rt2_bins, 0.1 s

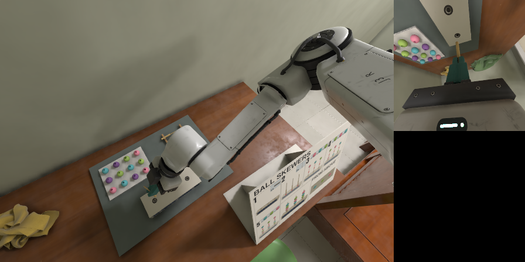R 642 240 145, -5 62 -79, -100 1 7, 2. Base. Head -30 60. Camera 500 162 667, 43 -25 -87, -50 -87 0

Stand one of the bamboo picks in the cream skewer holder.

0 126 131 122 128 126 131 255 128 128 128 128 128
